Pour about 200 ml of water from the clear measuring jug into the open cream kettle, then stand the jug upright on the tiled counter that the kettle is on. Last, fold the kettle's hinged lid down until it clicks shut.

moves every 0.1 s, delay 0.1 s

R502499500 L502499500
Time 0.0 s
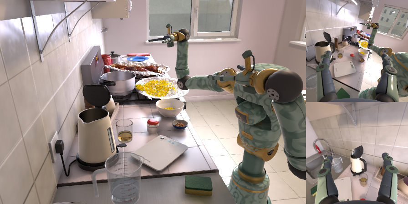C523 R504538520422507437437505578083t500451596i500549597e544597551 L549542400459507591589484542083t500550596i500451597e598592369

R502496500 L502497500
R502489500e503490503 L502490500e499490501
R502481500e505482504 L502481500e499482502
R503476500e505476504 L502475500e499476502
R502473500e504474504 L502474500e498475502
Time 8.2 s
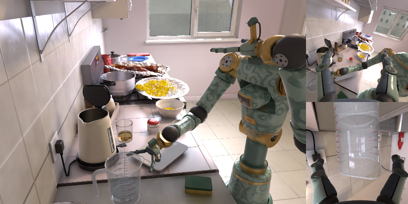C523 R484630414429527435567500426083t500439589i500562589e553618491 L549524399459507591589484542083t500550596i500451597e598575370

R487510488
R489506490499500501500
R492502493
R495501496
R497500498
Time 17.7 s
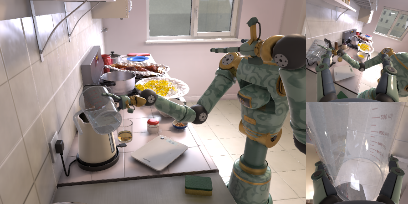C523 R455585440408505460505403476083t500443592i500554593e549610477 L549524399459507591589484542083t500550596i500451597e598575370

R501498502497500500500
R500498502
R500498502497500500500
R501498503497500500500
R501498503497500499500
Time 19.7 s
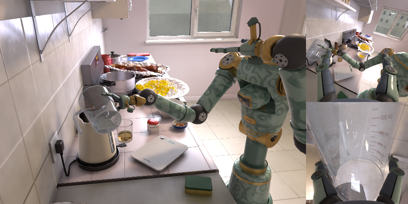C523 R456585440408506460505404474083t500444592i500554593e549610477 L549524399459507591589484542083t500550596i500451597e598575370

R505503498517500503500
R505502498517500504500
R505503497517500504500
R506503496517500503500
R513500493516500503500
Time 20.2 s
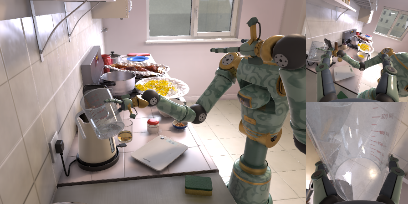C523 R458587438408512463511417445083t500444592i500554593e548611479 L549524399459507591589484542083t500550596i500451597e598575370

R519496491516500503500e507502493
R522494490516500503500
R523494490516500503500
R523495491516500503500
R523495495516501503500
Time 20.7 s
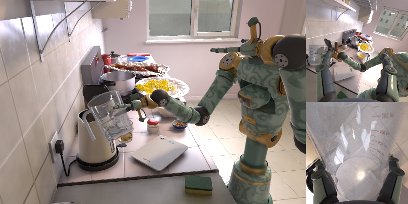C523 R468586433407518469516442420083t500444592i500554593e552613477 L549524399459507591589484542083t500550596i500451597e598575370

R525497508516504502500
R527498523514507501500
R528500534512509501500
R527501540511510500500
R525501543510511500500
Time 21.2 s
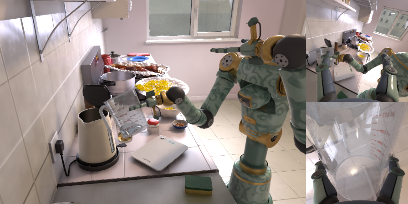C523 R481586440404522483509465407083t500444592i500554593e557617480 L549524399459507591589484542083t500550596i500451597e598575370

R524502544510511500500
R523503544509511499500
R520504543508510499500i500430487
R513506541507507500500
R507508537505505500500
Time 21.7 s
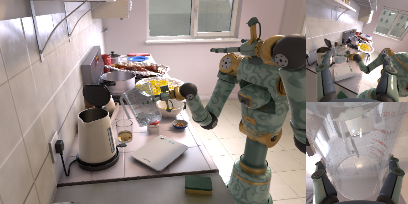C523 R494588466403524508488484402083t500444592i500554593e566625494 L549524399459507591589484542083t500550596i500451597e598575370

R502508530503503500500
R499506523502502500500
R498504516
R499503510
R501501505501500501500
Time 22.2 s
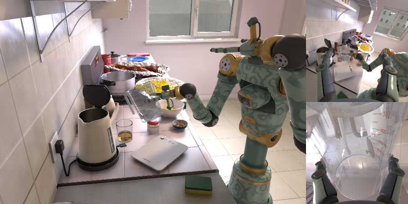C523 R494592479404524513484489402083t500444592i500554593e569627502 L549524399459507591589484542083t500550596i500451597e598575370

R501499502
R501499501500500500500
hold
Rt500548504i500433491
R500500504t500539507i500445500
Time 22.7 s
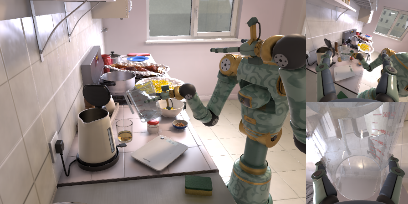C523 R494592480404524513484490402083t500444592i500554593e569627503 L549524399459507591589484542083t500550596i500451597e598575370

R499502508t500532507i500453503
R497505515501500500500t500528507i500459505
R495508522t500524507i500463507
R493511530502501500500t500521507i500467507
R492515537t500519507i500469508
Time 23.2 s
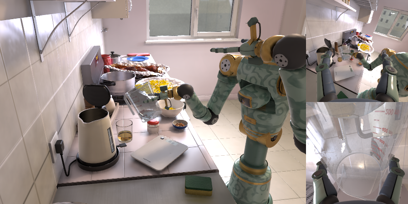C523 R492595485404523514484491402083t500445593i500555593e571627508 L549524399459507591589484542083t500550596i500451597e598575370

R490517543502501500500t500518506i500470507
R489518546503501500500t500517506i500471507
R489519547t500516506i500472508
R489519548502500500500i500473508
R488518547503501500500
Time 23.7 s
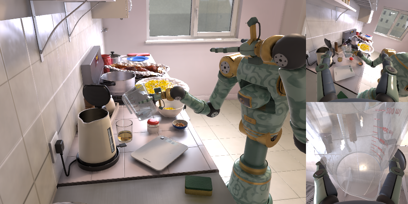C523 R486605508404523516482495402083t500444593i500556593e577625526 L549524399459507591589484542083t500550596i500451597e598575370

R487518545503501500500
R487518541502501500500t500516506i500474507
R489519535502501500500
R492521525
R496522516i500475507
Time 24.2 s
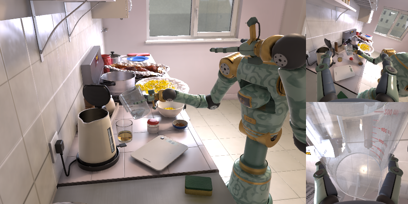C523 R479615532404523518481499402083t500444592i500555593e580620538 L549524400459507591589484542083t500550596i500451597e598575370

R500520507
R503517501
R507511499
R510506499
R511504499
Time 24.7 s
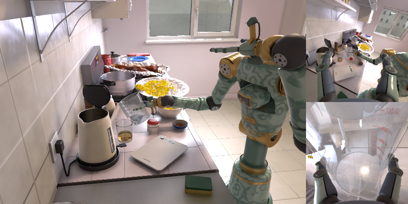C523 R478626536404523519481500402083t500444592i500555593e582621536 L549524399459507591589484542083t500550596i500451597e598575370

R511505499
R510506499501500500500
R509507499
R509507499500500500500
R509506499
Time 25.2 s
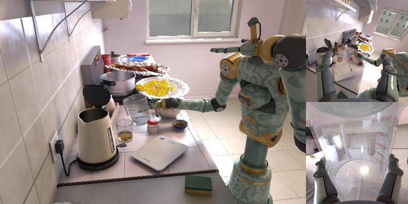C523 R484629535404522519481500402083t500444592i500556593e588623534 L549524399459507591589484542083t500550596i500451597e598575370

R508505499
R506504500
R504502500
hold
Rt500514506i500474507
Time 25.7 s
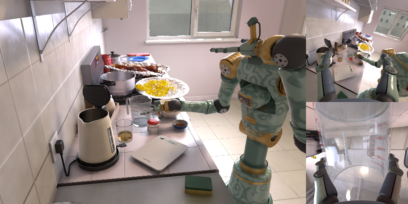C523 R487631534404522519481500402083t500444592i500555593e591624532 L549524399459507591589484542083t500550596i500451597e598574370

hold
R501500501t500511505i500481507
Rt500504502i500494503
Rt500499499i500502499
R500499500t500497498i500503498
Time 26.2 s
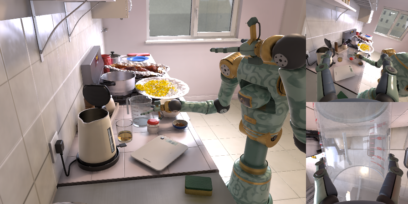C523 R487631534404522519481500402083t500443592i500556593e591624532 L549524399459507591589484542083t500550596i500451597e598574370

Rt500496497i500505497
Rt500494496i500507495
Rt500495496i500505496
Rt500498498
R502499501
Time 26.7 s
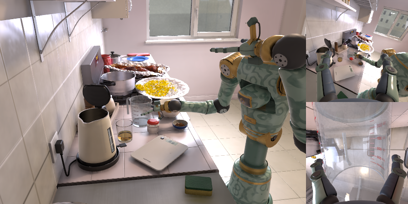C523 R487631534404522519481500402083t500436588i500563589e591624532 L549524399459507591589484542083t500550596i500451597e598574370

R504498500
R507496499
R512493498
R516490498
R518489497
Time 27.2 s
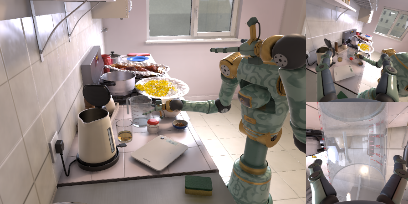C523 R490630534404522519481500402083t500437587i500563588e594623533 L549524399459507591589484542083t500550596i500451597e598575370

R518489497
R514492498
R508495499
R504497499
hold
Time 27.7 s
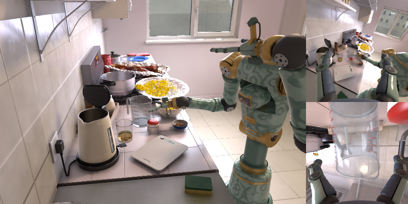C523 R497625532404522519481500402083t500437587i500563588e601622534 L549524399459507591589484542083t500550596i500451597e598574370

hold
hold
R501497501499500500500t500511508i500488508
R501494501497499500500
R502489501495499501500t500512508i500488508
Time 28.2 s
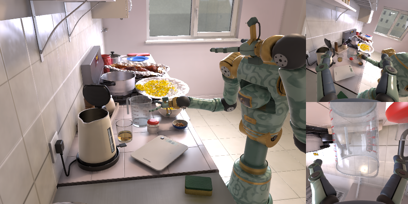C523 R497625532404522518481500402083t500438588i500562589e601622534 L549524399459507591589484542083t500550596i500451597e598574370

R503484501493499501500t500512504i500488505
R503478500490498502500t500510502i500487502
R503473500487497502500t500508501i500488501e498493512
R503469499485497502500t500504500i500488500e496492513
R501468497484497503500t500503500i500489500
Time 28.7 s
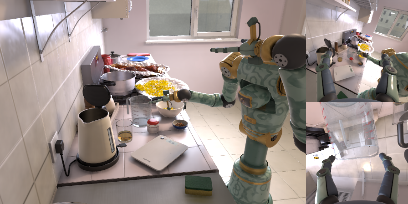C523 R498615532403522511485483403075t500456597i500542597e601619540 L549524399459507591589484542083t500550596i500451597e598574370

R495470489483497503500t500508500i500489500
R488474481483497503500t500508500i500496500
R481478473483497503500t500509500i500496500
R476481467483496502500t500507500
R474482465484496502500t500498500i500495500
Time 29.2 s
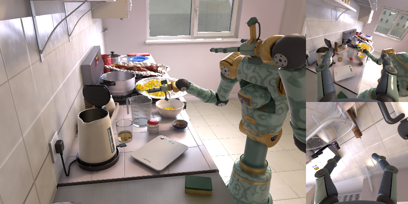C523 R493600524402519499491453412054t500466597i500531597e590619541 L549524399459507591589484542083t500550596i500451597e598574370

R475482465484497503500t500502500i500487498
R475482465483497503500i500499500
R474481465483497503500t500504499
R474482465483497503500
R475482465483496503500t500502500
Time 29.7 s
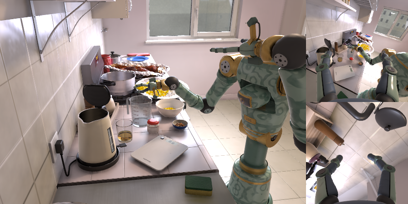C523 R478590504402512488499427431045t500470597i500525597e569622527 L549524399459507591589484542083t500550596i500451597e598574370

R475482466483496503500t500501500
R475484469483497503500
R476488475483497502500
R478491483484496502500
R480495490485497503500
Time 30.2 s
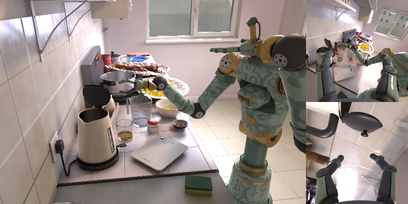C523 R463581485402501478507408461045t500471596i500528597e552619507 L549524399459507591589484542083t500550596i500451597e598575370

R483497495486498502500
R487498497489498502500
R490499499492498502500
R493499500494499501500
R496499500497499500500
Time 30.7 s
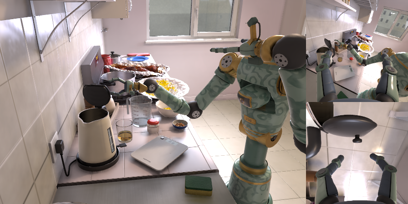C523 R455580482403493475512403481046t500471596i500528597e549616503 L549524399459507591589484542083t500550596i500451597e598575370

hold
hold
hold
R498499499t500502500i500497500
R494499496t500507499i500489498
